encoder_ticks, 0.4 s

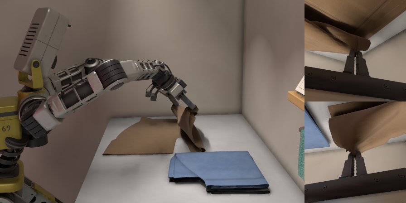R joints 125 24 -121 80 85 -59 67, 639 -156 961, 67 -9 -74, 14 99 0, 7. L joints 108 19 -121 50 -77 52 -151, 712 197 881, 57 -3 -82, 4 100 -1, 6. Torso joints 242. Base. Camera 40 -1488 1350, 30 92 -24, 95 -32 -4
3465,2322,667,2963,3012,1372,2806,7,3281,2270,676,2622,1173,2638,327,6,242,0,0,2048

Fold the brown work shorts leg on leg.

3464,2322,667,2961,3012,1372,2805,5,3279,2268,676,2617,1174,2639,326,8,242,-99,-3,2083
